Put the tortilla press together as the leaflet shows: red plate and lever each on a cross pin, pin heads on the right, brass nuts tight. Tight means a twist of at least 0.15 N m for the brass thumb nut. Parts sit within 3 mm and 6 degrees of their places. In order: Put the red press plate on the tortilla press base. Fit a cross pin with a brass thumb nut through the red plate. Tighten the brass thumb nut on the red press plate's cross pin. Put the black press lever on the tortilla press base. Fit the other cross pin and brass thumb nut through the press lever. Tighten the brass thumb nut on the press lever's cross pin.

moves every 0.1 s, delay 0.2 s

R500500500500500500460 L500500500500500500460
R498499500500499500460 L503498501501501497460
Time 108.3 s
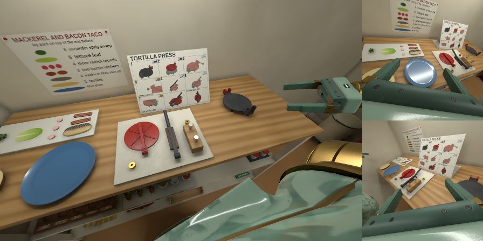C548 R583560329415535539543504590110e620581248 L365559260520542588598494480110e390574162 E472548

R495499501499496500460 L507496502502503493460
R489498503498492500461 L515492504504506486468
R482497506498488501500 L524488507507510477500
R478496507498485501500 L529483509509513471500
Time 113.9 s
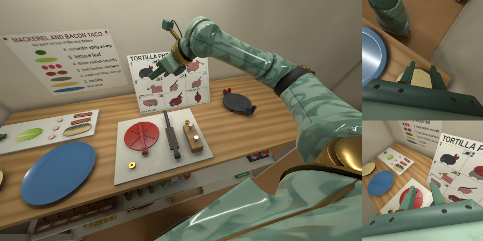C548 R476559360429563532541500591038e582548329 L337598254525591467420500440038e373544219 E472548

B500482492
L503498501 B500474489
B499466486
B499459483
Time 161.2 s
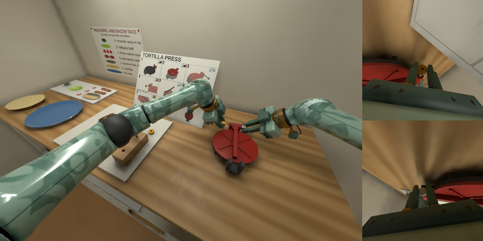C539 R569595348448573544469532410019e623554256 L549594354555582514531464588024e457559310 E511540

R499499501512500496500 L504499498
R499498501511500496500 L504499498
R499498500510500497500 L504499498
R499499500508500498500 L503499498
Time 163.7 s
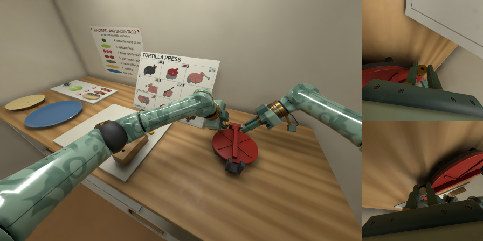C539 R568595347434575505468478408019e609551272 L552593354562572532527442577024e451565309 E511540

R503496501515501495507 L502499498491500504507
R502497501525500491500 L502499497485500506500
R501498502533500489500 L500499498481500507500
R501498502537500488500 L500499498479500507500
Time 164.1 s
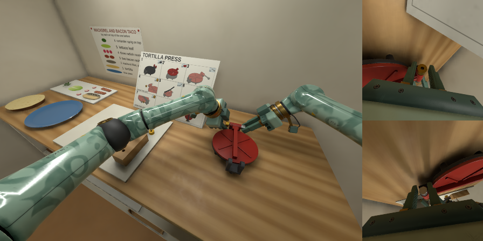C539 R569594348438577517467494406026e613551268 L553594353559577525529451582031e454563310 E511540

R501497502536500488500 L500500498479500507500
R501497501529500490500 L500500498484500506500
R500498500519500494474 L500500499490500504469
R499500499503500500500 L500500500498500501500
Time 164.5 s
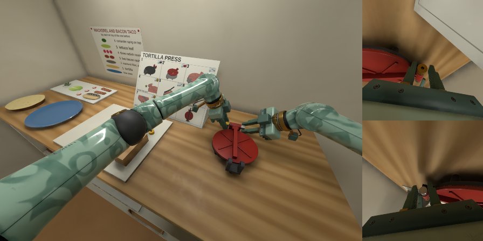C539 R569594349451568555471547417026e624556253 L553594353550586500533481592031e467555308 E511540

R499500499489500504500 L500499500507500498500
R498501499476500508500 L500499501515499495500
R498501498467500511500 L499500501519500493500
R498501497463500513500 L500500501521500492500
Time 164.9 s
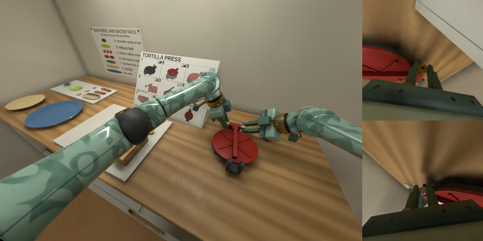C539 R569594349451568554471545416019e626557251 L553594353550586502533479592024e470553307 E511540

R498500497464501513500 L500499501520501493500
R498499498472501510500 L500499500516501495500
R498499499482501506510 L499499500510501496510
R499499500496500501507 L499499499502501499507
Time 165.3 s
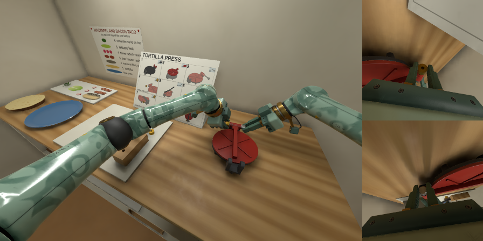C539 R569594347436576515468491406018e616553266 L553593353559576527528449581024e456562310 E511540

R499500501511500496500 L499499499493501502500
R501500501525501491500 L499499498485500505500
R502499502533501488500 L499499498480500507500
R501498502537500487500 L500499498479500508500
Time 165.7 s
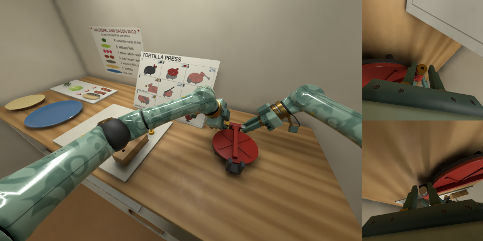C539 R569595348438576517467494406026e613552268 L553594353559576525529450582031e454563310 E511540

R500497502536500488500 L500500498479500508500
R500497501529500491500 L500500498483500506500
R500498500519500494475 L501500498490500504469
R500499499503500499500 L500500500499500501500
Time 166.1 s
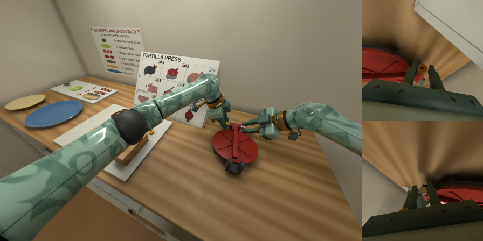C539 R569594349451568555471547417026e624557253 L553594353550587500533481593031e467554308 E511540

R499500499489500504500 L500500501507500498500
R498501499476500509500 L499500502515500495500
R498501498467500512500 L499500502520500493500e460517510
R498501497463501513500 L499500501521500492500
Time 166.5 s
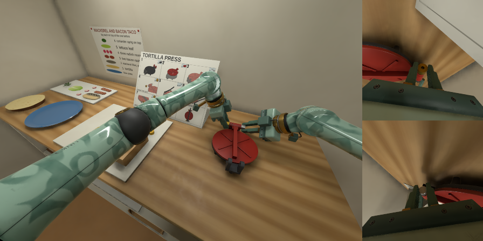C539 R569594349450568554471545416019e625558251 L553594353550587501533479592024e470553307 E511540

R499501497464501512500 L499500501520500493500
R499500498472500509500 L499499501516501494500
R499499498482500505510 L499499500510501496510
R500500499497501500507 L499499499501501499507
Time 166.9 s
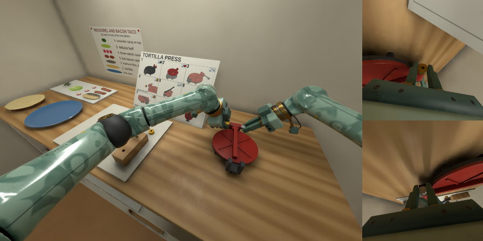C539 R569594347436576514468491406019e615553266 L553593353559576527528449581024e455560310 E511540

R501500501512501496500 L499499499493501502500
R501500502525501491500 L499499498486500505500
R501499502533501488500 L499499498481500507500
R501498502537501488500 L499499498479500508500
